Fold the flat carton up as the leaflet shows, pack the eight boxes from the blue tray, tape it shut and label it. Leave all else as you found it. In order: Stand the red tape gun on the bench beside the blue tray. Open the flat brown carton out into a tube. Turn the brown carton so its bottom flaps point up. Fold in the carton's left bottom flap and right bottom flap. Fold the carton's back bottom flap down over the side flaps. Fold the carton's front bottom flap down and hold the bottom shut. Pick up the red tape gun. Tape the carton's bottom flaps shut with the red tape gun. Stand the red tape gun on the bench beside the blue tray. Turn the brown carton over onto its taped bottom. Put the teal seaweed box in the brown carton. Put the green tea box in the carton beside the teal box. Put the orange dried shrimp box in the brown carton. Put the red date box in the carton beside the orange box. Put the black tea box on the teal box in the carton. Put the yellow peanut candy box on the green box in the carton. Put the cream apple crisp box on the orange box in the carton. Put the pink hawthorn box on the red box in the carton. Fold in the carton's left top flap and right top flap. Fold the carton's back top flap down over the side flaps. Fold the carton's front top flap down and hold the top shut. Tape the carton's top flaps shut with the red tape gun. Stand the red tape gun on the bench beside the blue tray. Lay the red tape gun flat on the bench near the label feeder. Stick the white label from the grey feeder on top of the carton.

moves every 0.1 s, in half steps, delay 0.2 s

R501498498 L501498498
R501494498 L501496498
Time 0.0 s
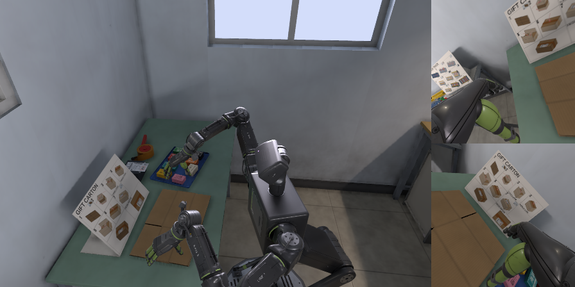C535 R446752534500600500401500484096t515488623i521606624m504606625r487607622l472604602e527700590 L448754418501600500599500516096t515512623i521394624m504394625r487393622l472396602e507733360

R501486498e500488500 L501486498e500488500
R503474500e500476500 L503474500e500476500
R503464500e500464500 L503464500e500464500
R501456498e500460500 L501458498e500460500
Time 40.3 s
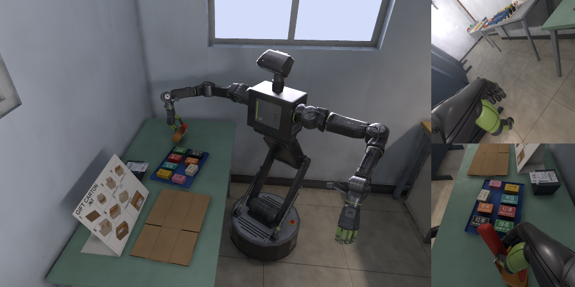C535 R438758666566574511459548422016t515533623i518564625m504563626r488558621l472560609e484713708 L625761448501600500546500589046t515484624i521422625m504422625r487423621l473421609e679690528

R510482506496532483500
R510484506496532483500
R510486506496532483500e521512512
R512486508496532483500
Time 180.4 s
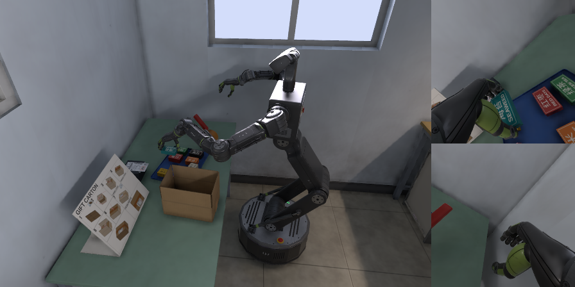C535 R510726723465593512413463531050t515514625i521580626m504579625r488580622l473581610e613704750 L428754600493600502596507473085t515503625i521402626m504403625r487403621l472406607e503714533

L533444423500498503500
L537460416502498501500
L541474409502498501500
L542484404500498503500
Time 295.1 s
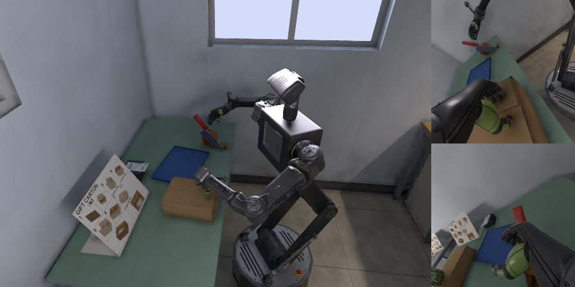C535 R490749669475526407407519530056t515511625i521582625m504582625r488583622l472585610e582719662 L486771523500600501494501400035t516473622i521420625m504425624r488420622l472418610e535723446

R455524562480526483500e439532504 Lt500508501i500503500m500498500
R438526545480526483500e435532500 Lt500509502i500502500m500498501
R425520518479526485500e447526497 Lt499509502
R421514494480526486500 Li500501501
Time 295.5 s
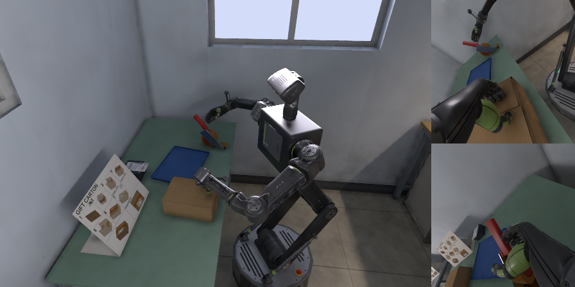C535 R482755685460515410417535543056t515511625i521582625m504582625r488583622l472585610e570726662 L487771523500600501494501400036t516474622i521421625m504423624r488420622l472418610e535723446

R449508489489516491500 Lt499508501m500498500
R482500493497506497500 Li500501500
R498498496 Li500501500
hold
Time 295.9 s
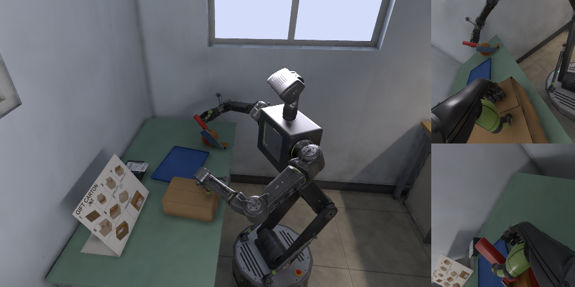C535 R469758686448508415426547549056t515511625i521582625m504582625r488583622l472585610e565728662 L486770523500600501494501400042t516478623i521421626m504422625r488420622l472418610e535723446

Lt500506501
hold
hold
R497498497
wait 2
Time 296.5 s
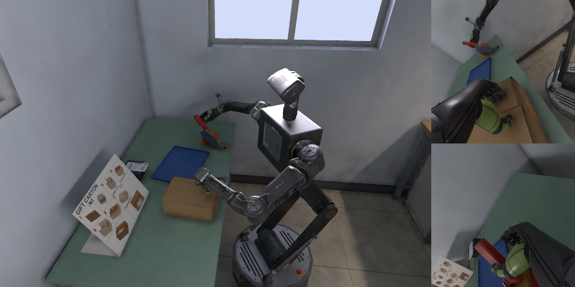C535 R469758686448508415427546550056t515511625i521582625m504582625r488583622l472585610e565728662 L487770523500600501494501400043t515479623i521421625m504421625r488420622l472418610e535723446

hold
R489494473501498498500
R480492449501496498500
R480494443501496498500
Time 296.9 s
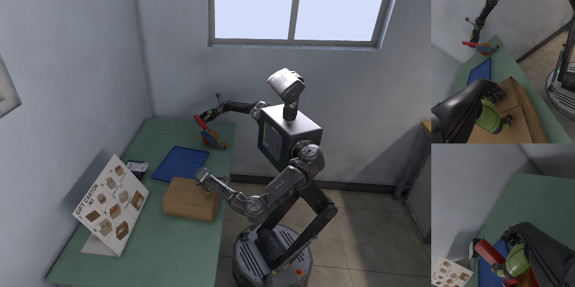C535 R468758686448508415427546550056t515511625i521582625m504582625r488583622l472585610e566728662 L486770523500600501494501400043t515479623i521421625m504421625r488420622l472418610e535723446

R482496448
R485498450500498500500
R485498453
R484496455
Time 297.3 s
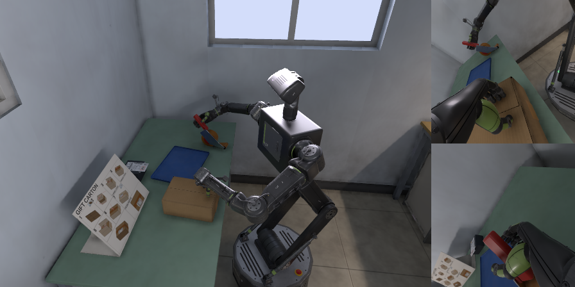C535 R464757674450509414426547548056t515511625i521582625m504582625r488583622l472585610e569729661 L486770523500600501494501400043t515479624i521421625m504421625r488420622l472418610e535723446

R487496457
R492498472
hold
hold
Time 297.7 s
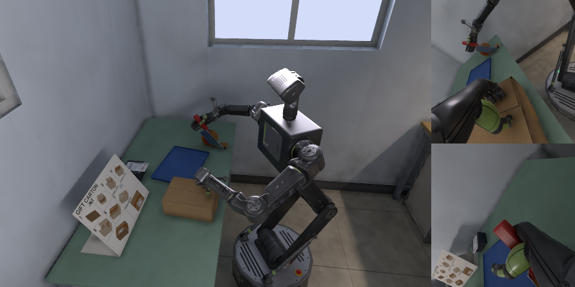C535 R461757666450509414425547548056t515511625i521582625m504582625r488583622l472585610e570730661 L486770523500600501494501400043t515479624i521421625m504421625r488420622l472418610e535723446

hold
Ri500486500m500487500r500486500l499491501
Ri502490502m499489502r498486500l499482501
Ri502481497m500482495r499481496l499482501
Ri501481495m501482493r500482494l501483499
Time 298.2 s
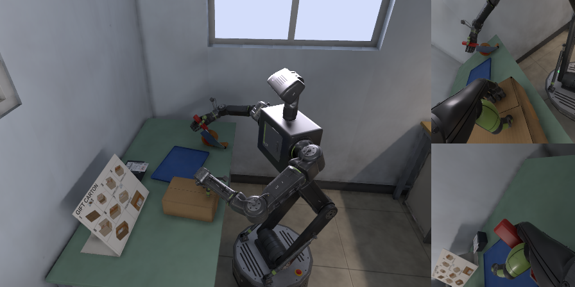C535 R461757665450509414426547548050t515511625i521576626m504576626r487577622l472580610e570730661 L486770523500600501494501400043t515479624i521421625m504421625r488420622l472418610e535723446

Ri499481495m501482493r502483493l504484497
Ri498483493m501484491r502484492l505485496
Ri498483491m500485490r502485491l506486495
Ri498484490m500486489r502486490l505486493
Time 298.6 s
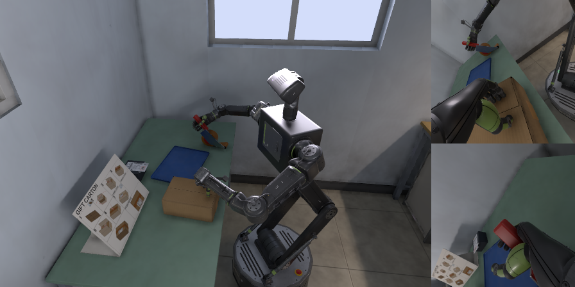C535 R461757665450509414425547548028t515511625i522554622m505555619r488554616l473557609e570730661 L486770523500600501494501400043t515479624i521421625m504421625r488420622l472418610e535723446

Ri498485489m500487488r502487489l505487492
Ri499486488m500488487r502488488l505488491
Ri501487487m501490486r501489487l505489490
Ri502491490m500491486r501491487l504491491
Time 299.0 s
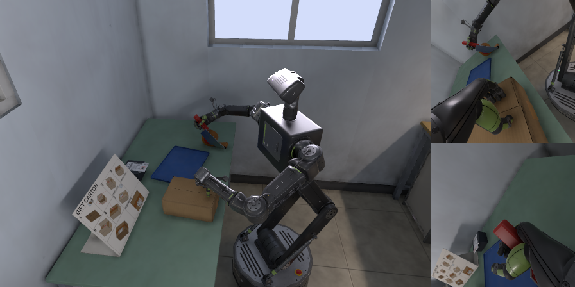C535 R461757665450509414425547548009t515511625i519534609m505537605r490537603l479540601e570730661 L486770523500600501494501400043t515479624i521421625m504421625r488420622l472418610e535723446

Ri501498495m500495489r501492486l504494492
Ri499505500m500498491r501495488l503497493
Rm500500493r501497490l503498494
Rm500501494r500500492l504498494
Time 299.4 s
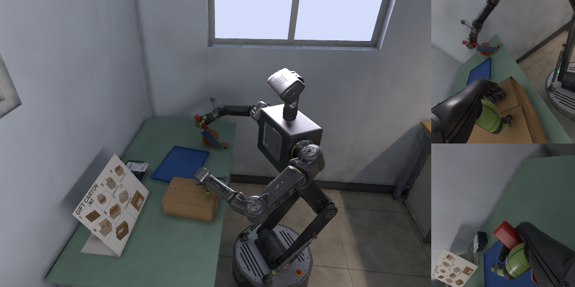C535 R461757665450509414426547548000t515511625i521524598m505527588r492525587l482529590e570730661 L486770523500600501494501400043t515479624i521421625m504421625r488420622l472418610e535723446

Rm500501494r500501494l504499493
Rm500502495r499501494l504499494
Rt499495500m500502495r499502494l503500494
Rt501510500m500502495r499502495l503501495
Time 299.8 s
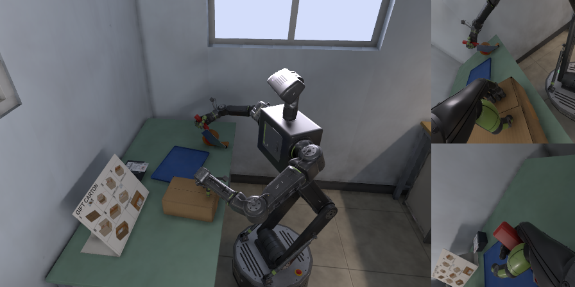C535 R461757665450509414425547548003t515511625i519529600m505528580r492525577l483526582e570730660 L486770523500600501494501400043t515479624i521421625m504421625r488420622l472418610e535723446

Rt503526500m500502495r499502495l502501495
Rt505539495m501502495r499502494l501501495
Rt506541487m501502494l501500495
Rt507542480m501502494l501500494
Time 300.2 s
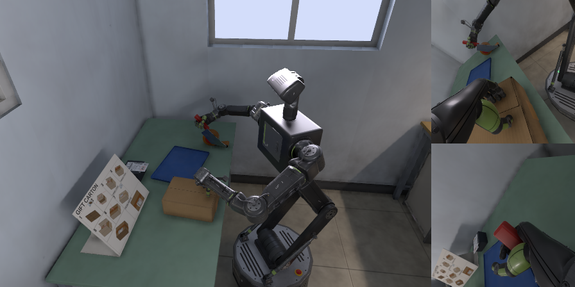C535 R461757665450509414425547548000t517525625i519530600m505530577r492526574l482527577e570730661 L486770523500600501494501400043t515479624i521421625m504421625r488420622l472418610e535723446

Rt507540479m501501493l502500494
Rt507538479l502500494
Rt507537478l503500495
hold
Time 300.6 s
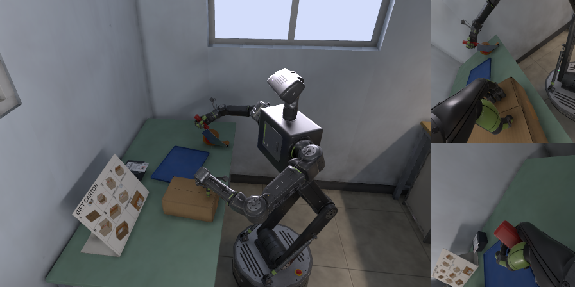C535 R461757665450509414425546548000t518537622i520536601m506531577r492526574l481527573e570730660 L486770523500600501493501400043t516479624i521421625m504421625r488420622l472418610e535723446

Rt506536478m500501493l503500496
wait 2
R500478497t496512495m500500495r500501497l503500498
R500458497m500500496
R498448496t496511496
R498452496t497512496
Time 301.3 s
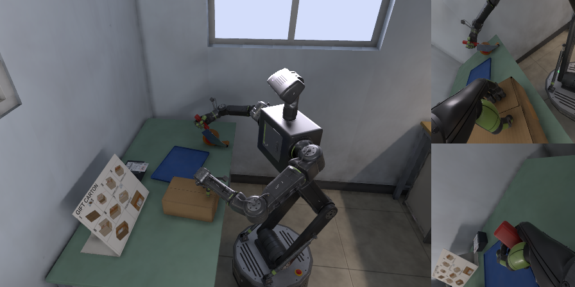C535 R461755666450509414425546548000t517538621i520535600m505531576r492527574l481527573e571728661 L486770523500600501493501400043t516479624i521421625m504421625r488420622l472418610e535723446

R500468497t497512496
R500486497m500501497r500500498
hold
hold
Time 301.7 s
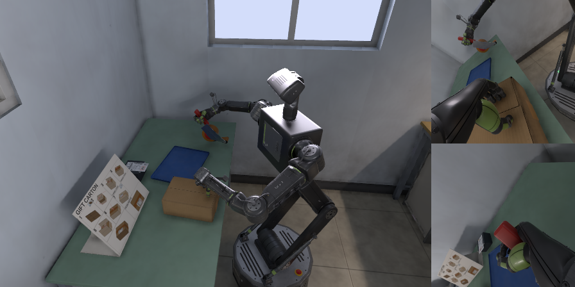C535 R461747665450508414425546548000t514535622i519533600m505531576r492527574l481527574e572725662 L486770523500600501493501400043t516479624i521421625m504421625r488420622l472418610e535723446

R500496497501500496500
L499516492 B500501499
Rt500512495m500500498r500500499l503500498 L498516493 B499503499
L497516495 B499504498
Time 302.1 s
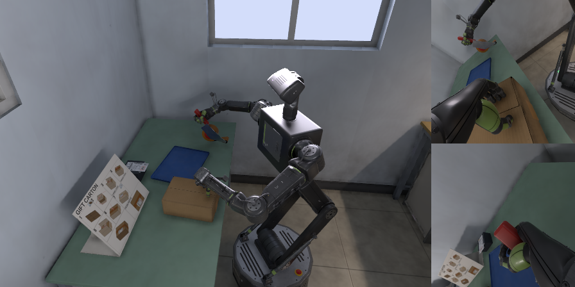C535 R461747665450508414425547547000t510538620i519532602m505532577r492526574l481527574e572725662 L486770523500600501493501400043t516479624i521421625m504421625r488420622l472418610e535723446

L495516496497498500500 B499505497
Rt501511495r500500498 L494516498 B498507497
R498498499501500496500 L491516498497498500500 B497508497
Rt502511495 L491516498 B497509496
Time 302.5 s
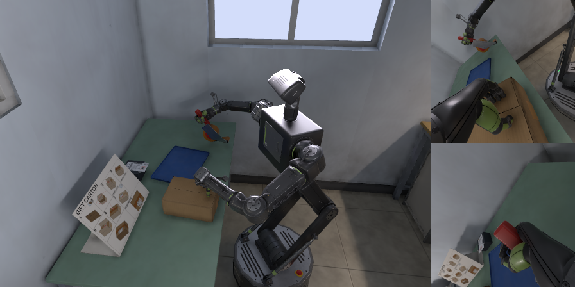C535 R463747665450508414426547548000t509542618i519532601m505532577r492526575l481527574e575725661 L486770523500600501493501400043t516480624i521422625m504421625r488420622l472418610e534723446

L490516499497496500500 B498510495
L489516501 B498511494
L487516502498498499500 B497512494
L486516504498498499500 B496513494
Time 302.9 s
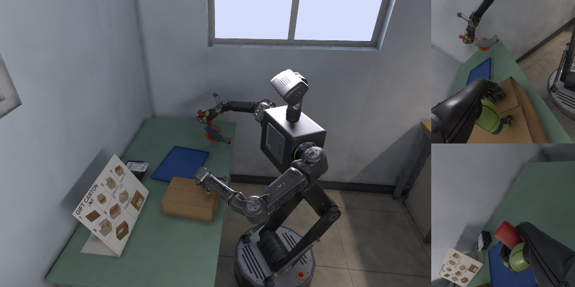C535 R467747663449509415427547549000t509544617i519532601m505532576r492526574l481527574e579724657 L486770523500600501494501400044t515480624i521421625m504421625r488420622l472418610e534723445

L485516505499496502500 B496513494
L485516505499496502500 B496514493
L485516505497496500500 B496515492
L484516507 B496515492
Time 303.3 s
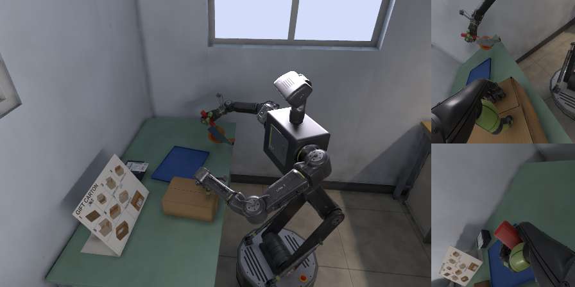C535 R472747660447509416428547550000t509544617i519532601m505532576r492526574l481527574e584724653 L486770523500600501494501400044t515480624i521421625m504421625r488420622l472418610e534723445

L484516507498496499500 B496515492
L484516507 B496516492
L484516507499496502500 B496517492
L484516507499496502500 B495516492
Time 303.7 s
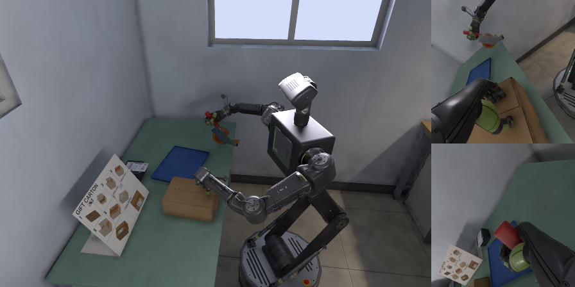C535 R479747657445509417429547552000t509544617i519532601m505532576r492526574l481527574e591724647 L486770523500600501494501400044t515481624i521422625m504421625r488420622l472418610e533722445

L484516507 B495516492
L482516509498496499500 B496516493
L485516508 B496516493
L485516505 B496515493
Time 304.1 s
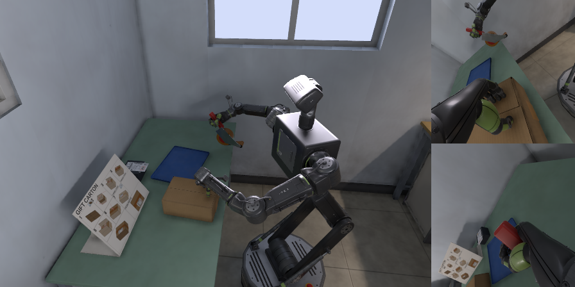C535 R486747654443509418430547554000t509544617i519532601m505532576r492526574l481527574e598724641 L487770523500600501493501400044t515481624i520422625m504421625r488420622l472418610e534722445

L485516505497496500500 B496515492
L486516507 B496514493
L486516504 B496513493
L489516504500498500500 B497512494
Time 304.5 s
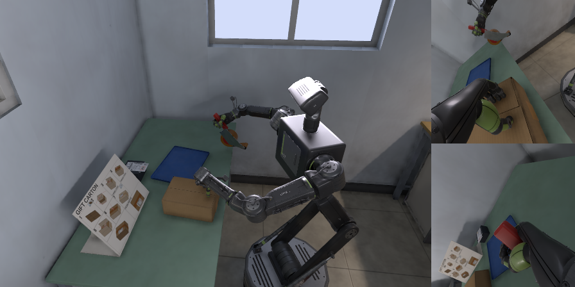C535 R493747651441509420431547555000t509544617i519532601m505532576r492526574l481527574e604724635 L486770523500600500494500400044t515481624i520422625m504421625r488420622l472418610e534721446

L489516504 B497512494
L490516502497498500500 B497511495
L492516501497498500500 B497510495
L493516499498498499500 B498508496
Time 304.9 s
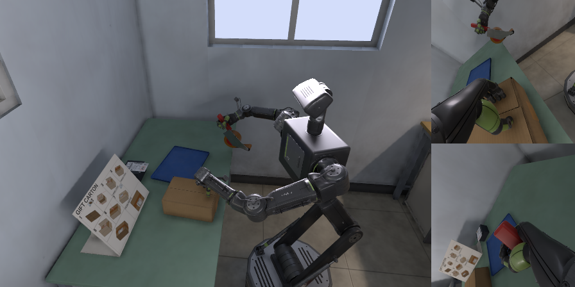C535 R498747648440509421433547557000t509544617i519532601m505532576r492526574l481527574e609724630 L486770523500600501493501400045t515481624i520423625m504421625r488420622l472418610e535720446

L494516500498498499500 B498507496
L496516499 B498506497
L497516497 B499505498
L498516496 B499504498
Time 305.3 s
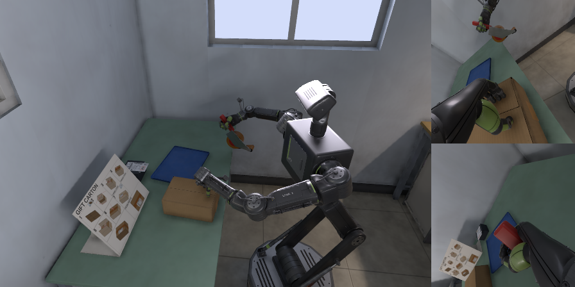C535 R502747646439509422433547557000t509544617i519532601m505532576r492526574l481527574e612724627 L487770523500600500494500400045t515482624i520423625m504421625r488420622l472418610e535720447

hold
hold
hold
Rt505527484 L501506498500500500500
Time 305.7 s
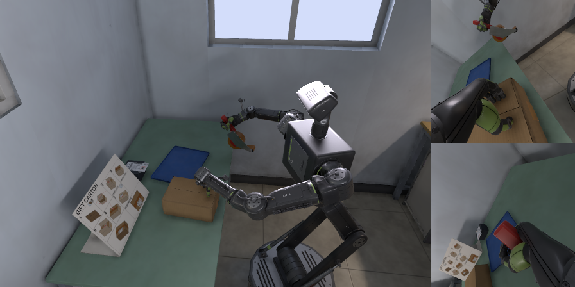C535 R503747645438509422433547558000t509544617i519532601m505532576r492526574l481527574e613724626 L487770523500600501493501400045t515482624i520422625m504421625r488420622l472418610e535720447

R498488496t509533477 L500514497500498500500e499498504
R492452491502500501500t509532477
R483416486505498504500t509529479
R467406477505498504500t509528480
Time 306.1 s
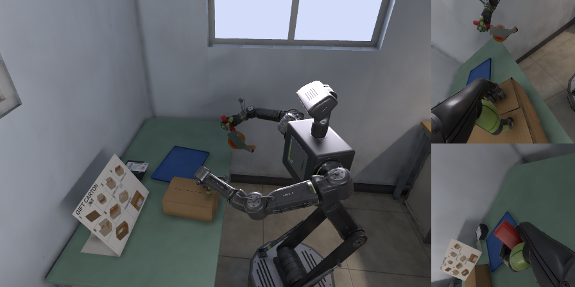C535 R502745645438509422433547558000t510551612i519532601m505534576r492526574l481527574e613723627 L486770524500600501494501400046t515484624i521425625m504421625r488420622l472418610e535718447

R453410468503498505500
R441420461503498505500
R435428456503500505500
R431436452503500505500
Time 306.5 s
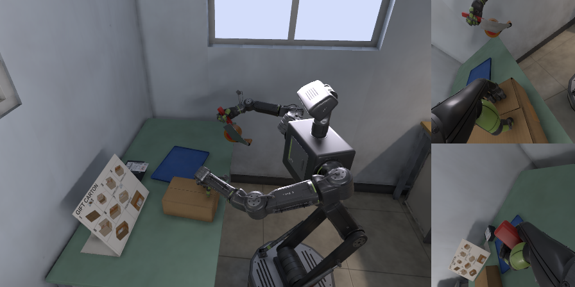C535 R495726640439507421430542558000t510553611i519532602m505536577r492526575l481527574e609715631 L486770524500600501494501400046t515484624i521425625m504421625r488420622l472418610e535718448

R428442449503498505500
R425448447503498505500
R422454444503500505500
R423460442503500505500
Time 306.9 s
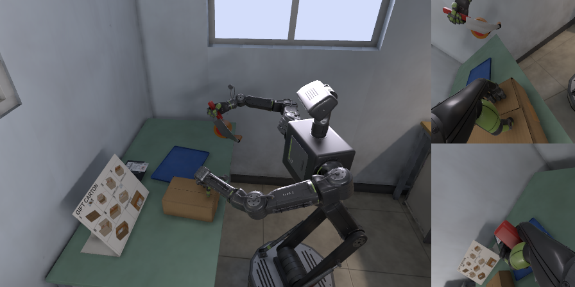C535 R479713630440506420427536558000t510553611i519532602m505536577r492526575l481527574e598708635 L486770524500600500494500400046t515484624i521425625m504421625r488420622l472418610e535718448

R421464441503500505500
R421468441503500505500
R421470438503500505500
R422474437503500505500
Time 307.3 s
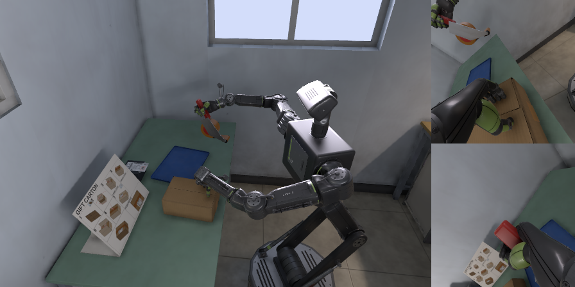C535 R461705618440504420425531558000t510553611i519532602m505536577r492526575l481527574e582701637 L486770524500600500494500400046t515484624i521425625m504421625r488420622l472418610e535718448

R422478437505500507500
R422484434505500507500
R424486432503500505500
R424488432503500505500
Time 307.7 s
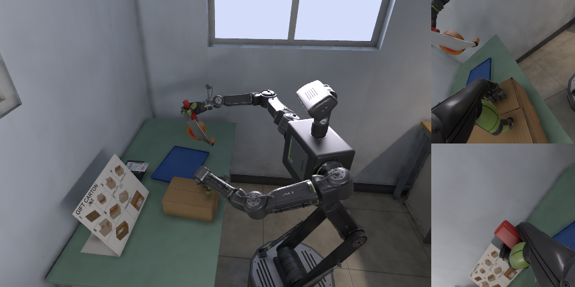C535 R443700604440502420423525558000t510553611i519532602m505536577r492526575l481527574e564694634 L486770524500600500494500400046t515484624i521425625m504421625r488420622l472418610e535718448

R424492432506500505500
R428498431506500505500
R429500429503500505500
R430504428503500505500
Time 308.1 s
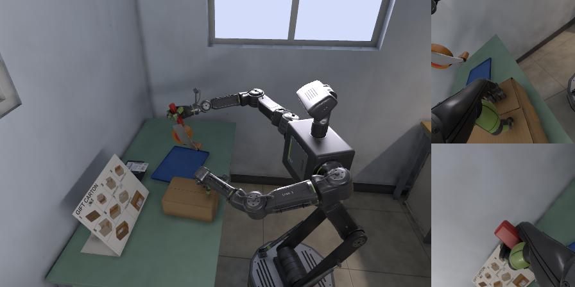C535 R426698589441501419421519558000t510553611i519532602m505536577r492526575l481527574e546690626 L486770524500600500494500400046t516484624i521425625m504421625r488420622l472418610e535718448

R432510426505500507500
R435512422505500507500e431550433 Le503510503
R440518420505500507500e437558426
R437524410505498507500e433568409
